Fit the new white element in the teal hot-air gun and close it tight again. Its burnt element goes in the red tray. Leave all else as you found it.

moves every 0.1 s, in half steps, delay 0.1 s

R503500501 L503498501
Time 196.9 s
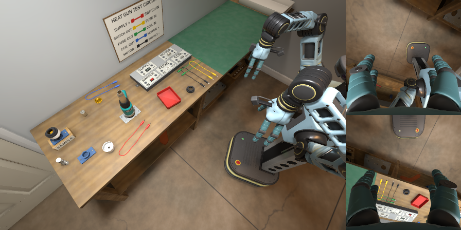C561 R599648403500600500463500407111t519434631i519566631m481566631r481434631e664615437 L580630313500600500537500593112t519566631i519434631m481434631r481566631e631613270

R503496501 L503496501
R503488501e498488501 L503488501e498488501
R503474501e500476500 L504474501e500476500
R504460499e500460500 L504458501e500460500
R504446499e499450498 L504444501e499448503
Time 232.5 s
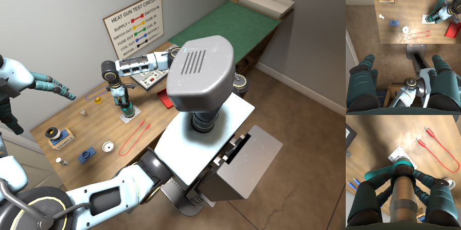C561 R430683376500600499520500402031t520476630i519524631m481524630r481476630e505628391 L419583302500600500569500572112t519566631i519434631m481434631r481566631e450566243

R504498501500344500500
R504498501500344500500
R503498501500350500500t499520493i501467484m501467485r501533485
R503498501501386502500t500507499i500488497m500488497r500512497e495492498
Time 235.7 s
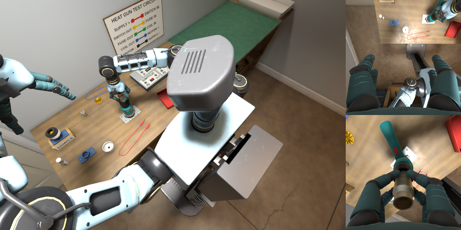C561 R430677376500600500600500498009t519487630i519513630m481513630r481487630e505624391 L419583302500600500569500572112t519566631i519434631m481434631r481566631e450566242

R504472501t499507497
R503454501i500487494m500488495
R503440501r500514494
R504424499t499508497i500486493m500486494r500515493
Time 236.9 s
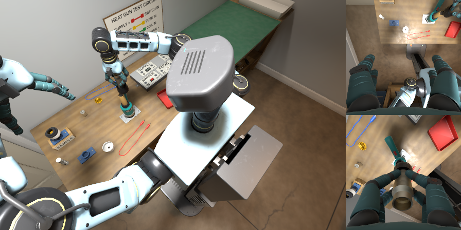C561 R436648381500600500599500490007t520488629i519511630m481511629r481487630e508612392 L419583301500600500569500572112t519566631i519434631m481434631r481566631e450566242

R616496599499542498500
R618500600499544498500
R616500601499544498500e613510566
R616500601499544498500e611510556
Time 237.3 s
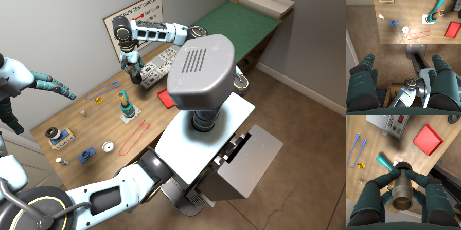C561 R453647396499600500595501468007t520488629i519511630m481511629r481488630e524612406 L419583302500600500569500572112t519566631i519434631m481434631r481566631e450566242

R616500601499544498500e616506546
R618500600499544498500
R618500600501544497500
R616500601501544497500
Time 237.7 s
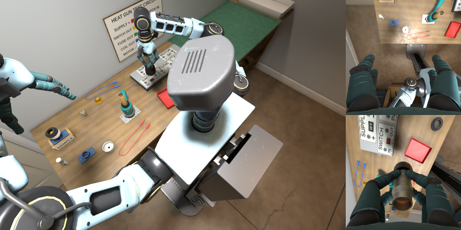C561 R470647412499600500585500447007t520488629i519511630m481511629r481487630e542614414 L419583302500600500569500572112t519566631i519434631m481434631r481566631e450566242

R616500601501544497500
R616500599499544498500
R616500599499544498500
R616500599500544500500e586506497
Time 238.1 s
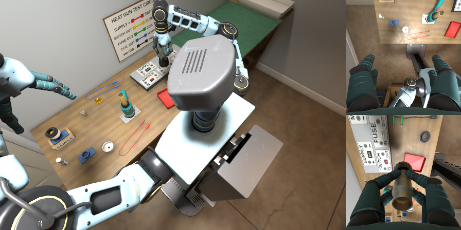C561 R488647427500600500570500429007t520488629i519511630m481511629r481487630e558616417 L419583302500600500569500572112t519566631i519434631m481434631r481566631e450566242

R616500599502544499500e580502493
R616500599502544499500
R613500598501544497500
R611500597499542498500
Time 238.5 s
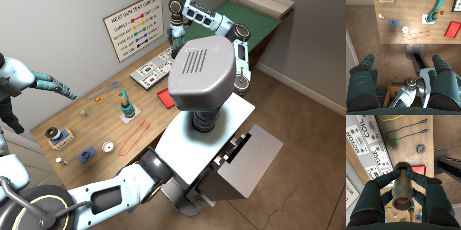C561 R505647443499600500552500415007t520488629i519511630m481511629r481487630e571617416 L419583302500600500569500572112t519566631i519434631m481434631r481566631e450566243

R605500592499540498500
R594500581502536499500
R581498567502530499500
R562498548502524499500
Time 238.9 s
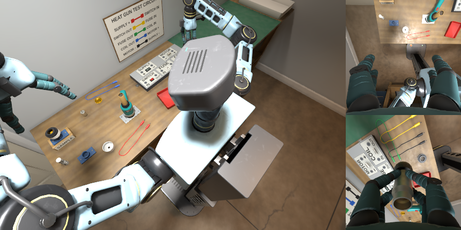C561 R521647457500600499533499406007t520488629i519511630m481511629r481488630e579618415 L419583302500600500569500572112t519566631i519434631m481434631r481566631e450566243

R542498534502516499500
R524498519t498510496i501482491m501485493r501519491
R512498509i501482491m501485493r501519491
Ri501482491m501485493r501519491
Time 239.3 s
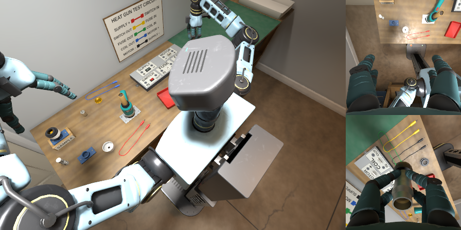C561 R528647463500600500525500403007t519488629i519511630m481511629r481488630e581619414 L419583302500600500569500572112t519566631i519434631m481434631r481566631e450566243

Ri501482491m501484492r501518491
Ri501482491m501484492r501518491
Ri501482491m501484492r501518491
Ri501482491m501484492r501518491
Ri501482491m501484492r501518491
R499498496i501482491m501484492r501518491
R498498494i501482491m501484492r501518491
Ri501482491m501484492r501518491
Ri501482491m501484492r501518491
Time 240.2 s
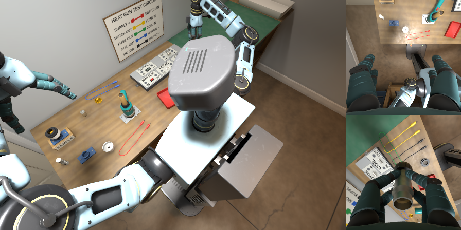C561 R528647463500600500524500403007t519488630i519511630m481511629r481488630e581619414 L419583302500600500569500572112t519566631i519434631m481434631r481566631e450566243

Ri501482491m501484492r501518491
Ri501482491m501484492r501518491
Ri501482491m501484492r501518491
Ri501482491m501484492r501518491
Ri501482491m501484492r501518491 L501500496
Ri501482491m501484492r501518491 L502502489502502499500
Ri501482491m501484492r501518491 L503504478501506497500e503502484
Ri501482491m501484492r501518491 L506508464503512497500e508506469
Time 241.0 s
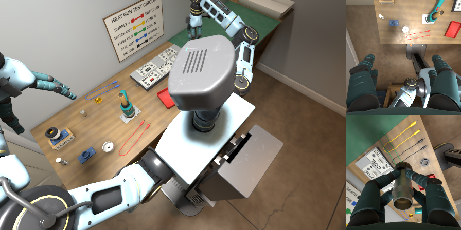C561 R528647463500600500524500403007t519488630i519511630m481511629r481488630e581619414 L420583302500600500570500572112t519566631i519434631m481434631r481566631e450566242

Ri501482491m501484492r501518491 L509514448504520494500e512512456
Ri501482491m502484492r501518491 L515522433509528490500e515522440
Ri501482491m502484492r502518491 L519532423512536485500e515534427
Ri502482491m502484492r502518491 L526542417517542481500e514546414
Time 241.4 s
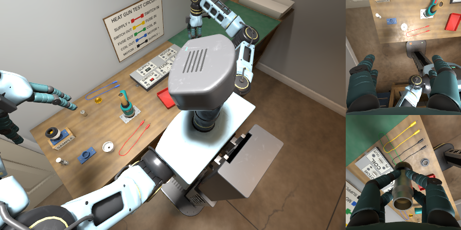C561 R528647463500600500524500403007t519488630i519511630m481511629r481488630e581618414 L421586294504600503577495564112t519566631i519434631m481434631r481566631e452568236

Ri502482491m502484492r502518491 L532552417526548476500e507564406
Ri502482491m502484492r502518491 L540558420538552470500e496586399
Ri502482491m502484492r502518491 L547558435554554460500e475614400
Ri502482491m502484492r502518491 L550548455567554449500e450638414
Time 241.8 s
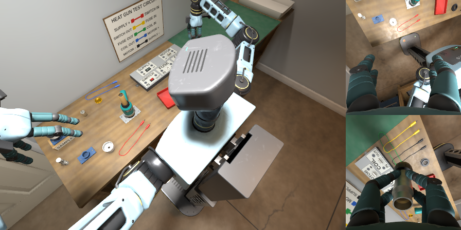C561 R528647463500600500525500403007t519488630i519511630m481511629r481488630e581618414 L426593282519597515588477541112t519566631i519434631m481434631r481566631e453577221

Ri502482491m502484492r502518491 L551530476572552439500e424656440
Ri502482491m502484492r502518491 L550510493571554430500e404660475
Ri502482491m502484492r502518491 L551490505565560426500e388656512
Ri502482490m502484492r502518491 L555474510557572427500e375648548
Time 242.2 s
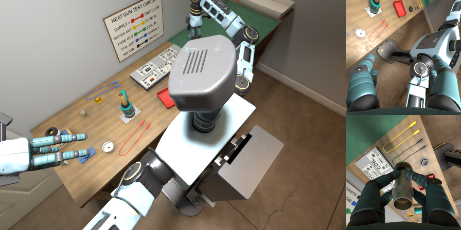C561 R528647462500600500525500403007t519488630i519511630m481511629r481488630e581618414 L434598279554575538581441501112t519566631i519434631m481434631r481566631e444600210

Ri502482490m502484492r502518491 L558462514546582431500e372632588
Ri502482491m502484492r502518491e499500498 L561454517532592440500e372608624
R502500499500502500500i502483491m502484492r502518491e498500501 L558454532516594450500e379578655
Ri502483491m502484492r502518491e498498501 L551466571496582465500e390544681
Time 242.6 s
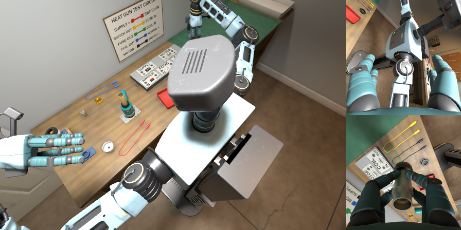C561 R527647462500600500524500403007t519488630i519511629m481511629r481488630e581618414 L444592280589541521546423456112t519566631i519434631m481434631r481566631e426621219

Ri502483491m502484492r502518491 L546496641473556484500e411512699
Ri502483491m502484492r502518491e496496501 L542542716452516508500e438484702
Ri502483491m502484492r502518491 L541598772438480535500e464466691
R504498499i502483491m502484492r502518491 L535650791434454559500e487454672
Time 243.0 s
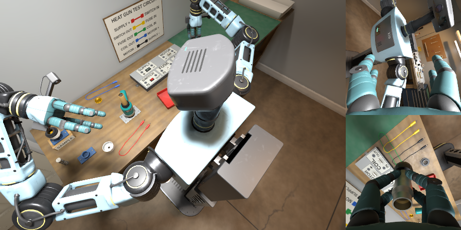C561 R527647463500600500524500403007t519488630i519511629m481511629r481488630e581618414 L450592301594534490526414457112t519566631i519434631m481434631r481566631e411626248

Ri502483491m502484492r502518491 L519686775439440579500e504450656
Ri502483491m502484492r502518491 L498704740448436593500e517448632
Ri502483491m502484492r502518491 L471704701459440601500e527446618
Ri502483491m502484492r502518491 L447688663471446604500e533442599
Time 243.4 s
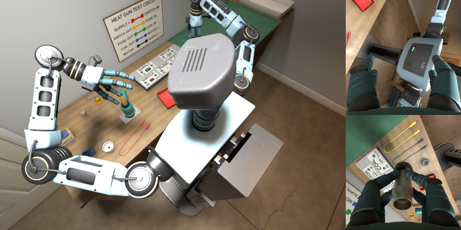C561 R528647463500600500524500403007t519488630i519511629m481511629r481488630e581618414 L454620344576565496565424497112t519566631i519434631m481434631r481566631e410619274

Ri502483491m502484492r502518491 L427662630481454602500e536446583
Ri502483491m502484492r502518491 L415632600487462596500e536452572
Ri502483491m502484492r502518491 L412600576493470587500e535462562
Ri502483491m502484492r502518491 L417570555497478575500e531464546
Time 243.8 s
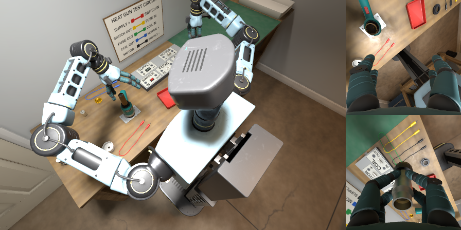C561 R528647463500600500524500403007t519488630i519511629m481511629r481488630e581618414 L443645365534594499592467522112t519566631i519434631m481434631r481566631e415611289

Ri502483491m502484492r502518491 L429546540500484559500
Ri502483491m502484492r502518491 L447528525503488544500
Ri502483491m502484492r502518491 L467514514
Ri502483491m502484492r502518491
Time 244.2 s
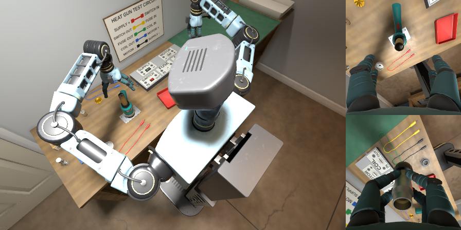C561 R528647463500600500524500403007t519488630i519511629m481511629r481488630e581618414 L433653371504600499595497530112t519566631i519434631m481434631r481566631e420606296

Ri502483491m502484492r502518491 L491502499502498506500
Ri502483491m502484492r502518491 L497500497
Ri502483491m502484492r502518491
Ri502483491m502484492r502518491
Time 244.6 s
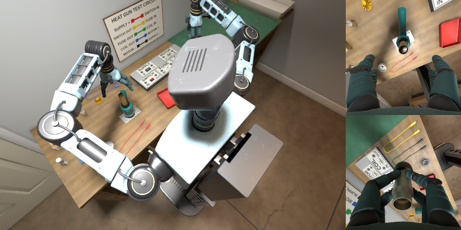C561 R528647463500600500524500403007t519488630i519511629m481511629r481488630e581618414 L431654372500600500595500531112t519566631i519434631m481434631r481566631e420605296

Ri502483491m502484492r502518491
Ri502483491m502484492r502518491
Ri502483491m502484492r502518491
Ri502483491m502484492r502519491 L500498494
Ri502483491m502484492r502519491
Ri502483491m502484492r502519491
Ri502483491m502484492r502518491
Ri502483491m502484492r502519491 L501500496
Ri502483491m502484492r502519491
Ri502483491m502484492r502519491
Ri502483491m502484492r502519491 L501504496t500493500i500507500m500507500r500493500
Ri502483491m502484492r502519491 L501522496t500488500i500512500m500512500r500488500
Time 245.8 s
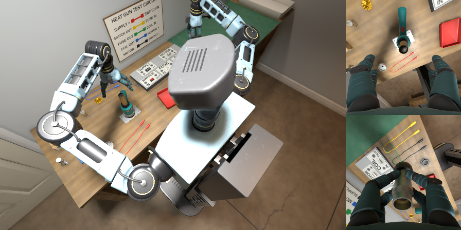C561 R528647463500600500524500403007t519488630i519511629m481511629r481488630e581618414 L431654372500600500595500531112t519566631i519434631m481434631r481566631e420605296

Rt499509496i502483491m502484492r502519490 L501544496t500488500i500512500m500512500r500488500
Ri502483491m502484492r502519490 L499568496t500489500i500511500m500511500r500489500
Ri502483491m502484492r502519490 L499582498t500489500i500511500m500511500r500489500
Ri502483491m502484492r502518491 L501584497t500489500i500511500m500511500r500489500
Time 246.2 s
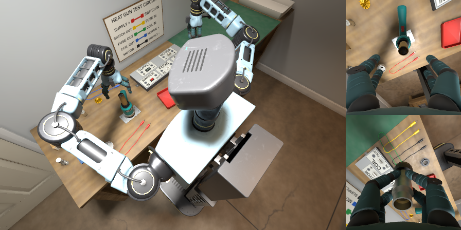C561 R528647463500600500524500403007t519488630i519511629m481511629r481488630e581618414 L431659372500600500595500531091t519553631i519446631m481446631r481554631e419607296

Ri502483491m502484492r502518491 L501576497t500489500i500511500m500511500r500489500
Ri502483491m502484492r502518491 L501560497t500489500i500511500m500511500r500489500
Ri502483491m502484492r502518491 L501544496t500489500i500511500m500511500r500489500
Ri502483491m502484492r502518491 L501526496t500489500i500511500m500511500r500489500
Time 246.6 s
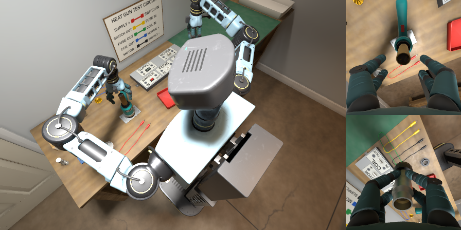C561 R528647463500600500524500403007t519488629i519511629m481511629r481488630e581618414 L431671372500600500595500531065t519540631i519458631m481458631r481542631e418613296

Ri502483491m502484492r502518491 Lt500488500i500512500m500512500r500488500
Ri502483491m502484492r502519491 Lt500488500i500512500m500512500r500488500
Ri502483491m502484492r502519491 Lt500489500i500513500m500513500r500487500
Ri502483491m502484492r502518490 Lt500494500i500508500m500511500r500492500
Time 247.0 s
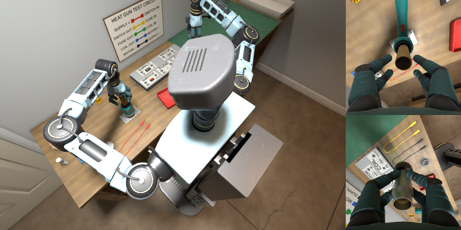C561 R528647463500600500524500403007t519488629i519511629m481511629r481488630e581618414 L431675372500600500595500531039t519526632i519471632m481471632r481529632e418614296

Ri502483491m502484492r502519490 Lt500496499i500506499m500506499r500494499
Ri502483491m502484492r502519490 Lt500497499
Ri502483491m502484492r502518491 Lt500494498i500509497m500506497r500493497
Ri502483491m502484492r502518491 L501494497t500494498m500506498r500493498
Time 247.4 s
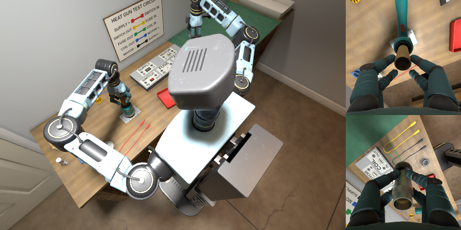C561 R528647463500600500524500403007t519488629i519511629m481511629r481488629e581618414 L431675372500600500595500531027t519520631i519477632m481480631r481521631e418614296

Ri502483491m502484492r502518491 L501476497t500493498i500510497m500506498r500493498
Ri502483491m502484492r502518491 L501454497
Ri502483491m502484492r502518491 L499430496
Ri502483491m502484492r502518491 L501414496
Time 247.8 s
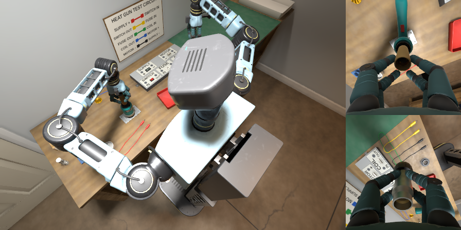C561 R528647463500600500524500403007t519488629i519511629m481511629r481488630e581618414 L431672372500600500595500531025t519519631i519478631m481486629r481514629e418613296

Ri502483491m502484492r502518491 L501402496
Ri502483491m502484492r502518491 L495404493
Ri502483491m502484492r502518491 L477422478e504466486
Ri502483491m502484492r502518491 L454452461e491478467
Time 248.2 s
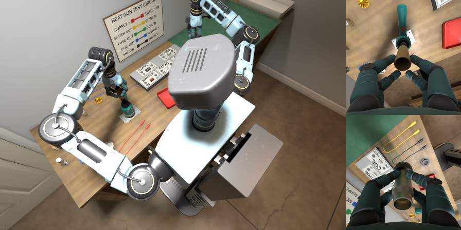C561 R528647463500600500524500403007t519488629i519511629m481511629r481488630e581618414 L431658372500600500595500531025t519519631i519478631m481487629r481513629e419608295

Ri502483491m502484492r502518491 L433494441
Ri502483491m502484492r502518491 L415532428
Ri502483492m502484492r502518491 L406560421
Ri502483492m502484492r502518491 L406578421
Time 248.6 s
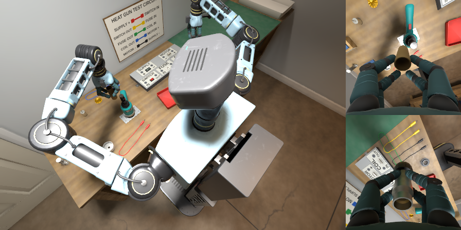C561 R528647463500600500524500403007t519488629i519511629m481511629r481488630e581618414 L423654365500600500595500531025t519519631i519478631m481487629r481513629e416606288

Ri502483491m502484492r502518491 L415592428
Ri502483491m502484492r502518491 L426606435
Ri502483491m502484492r502518491 L441620447
Ri502483491m502484492r502518491 L456628458
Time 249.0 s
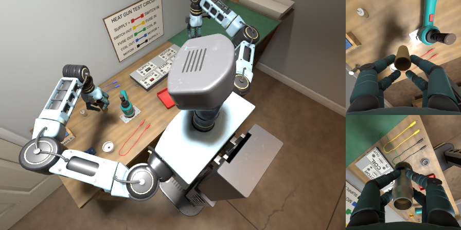C561 R528647463500600500524500403007t519488629i519511629m481511629r481488630e581618414 L409668354500600500595500531025t519519631i519478631m481487629r481513629e411613277

Ri502483491m502484492r502518491 L471634472
Ri502483491m502484492r502518491 L483632483e497546503
Ri502483491m502484492r502518491 L492622490
Ri502483491m502484492r502518491 L498604494
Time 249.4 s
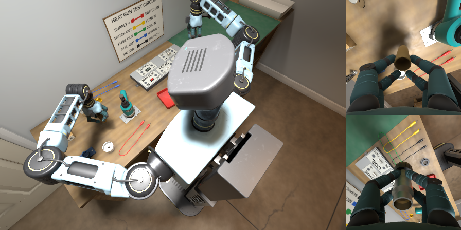C561 R528647463500600500524500403007t519488629i519511629m481511629r481488630e581618414 L402688349500600500595500531025t519519631i519478631m481487629r481513629e410621274

Ri502483491m502484492r502518491 L501580496
Ri502483491m502484492r502518491 L501560496
Ri502483491m502484492r502518491 L501546496
Ri502483491m502484492r502518491 L501534497
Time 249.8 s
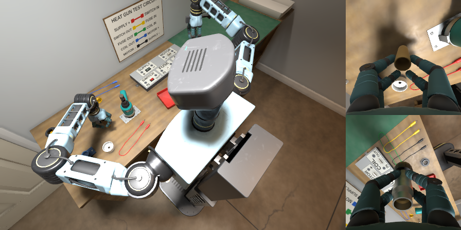C561 R528647463500600500524500403007t519488629i519511629m481511629r481488630e581618414 L402702349500600500595500531025t519519631i519478631m481487629r481513629e410626275

Ri502483491m502484492r502518491
Ri502483491m502484492r502518491
Ri502483491m502484492r502518491 L501502497
Ri502483491m502484492r502518491
